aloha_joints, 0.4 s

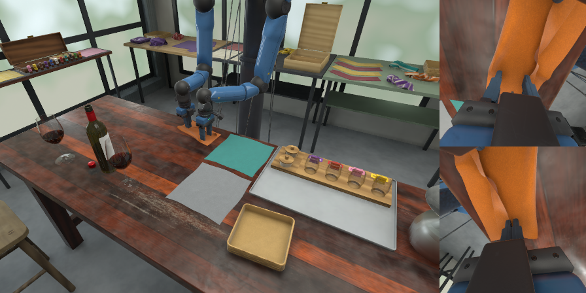R joints -19 2 98 2 -103 -64, 412 -92 17, -7 1 -100, 99 -10 -7, 4. L joints -25 5 94 0 -98 -62, 432 52 14, 0 0 -100, -100 -5 0, 45. Torso joints 721. Base. Camera 1246 762 724, -64 -49 -59, -60 80 -1
[-0.434, 0.083, 1.636, 0.002, -1.713, -1.088, 0.48, -0.338, 0.030, 1.708, 0.030, -1.797, -1.122, 0.04, 0.721, 0.000, 0.000, 0.000]

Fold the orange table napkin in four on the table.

[-0.434, 0.082, 1.633, 0.002, -1.711, -1.088, 0.49, -0.329, 0.052, 1.692, 0.030, -1.803, -1.131, 0.07, 0.721, 0.000, 0.000, 0.000]
